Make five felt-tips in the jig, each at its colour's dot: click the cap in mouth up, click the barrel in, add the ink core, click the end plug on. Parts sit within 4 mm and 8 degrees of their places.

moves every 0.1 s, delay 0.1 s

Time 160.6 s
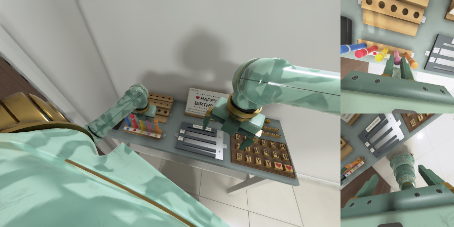C553 R546593294501600500581500441110e605528252 L476639344505598518597500474024e422603287

L500499500499500500500
L500496500
L500493499
L499487500
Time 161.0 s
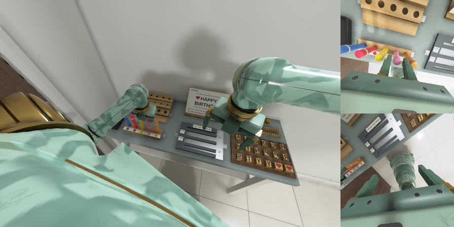C553 R546592294501600500581500441110e605528251 L476638344505598517597500474031e422602287

L498476500e496493510
L497466499e491488516
L492461497e482480520
L487463495e476473519
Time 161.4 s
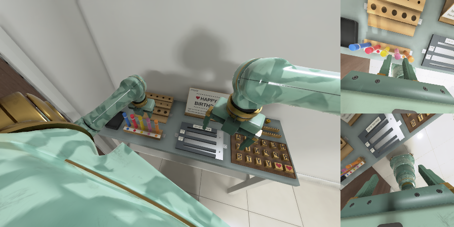C553 R546593294501600500581499441110e605528251 L475627344505598518597500474031e419599291

L488470496e478475515
L491480497499500500540
L495490498499500500540
L498496499500500500529
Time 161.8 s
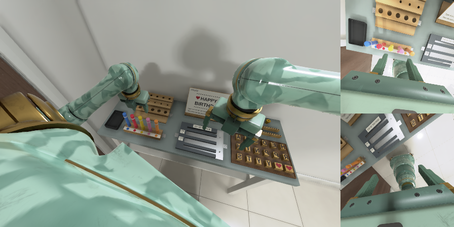C553 R546593294501600500581499441110e605528251 L471615342505598518597500474066e411589298

hold
hold
hold
hold
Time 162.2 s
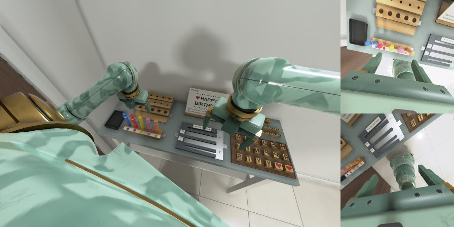C553 R546592294501600500581499441110e605528251 L470615342505598518597500474080e410588298

hold
hold
hold
hold
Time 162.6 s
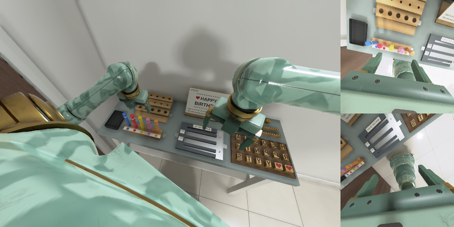C553 R546592294501600500581499441110e605528251 L470615342505598518597500474080e410588298

done
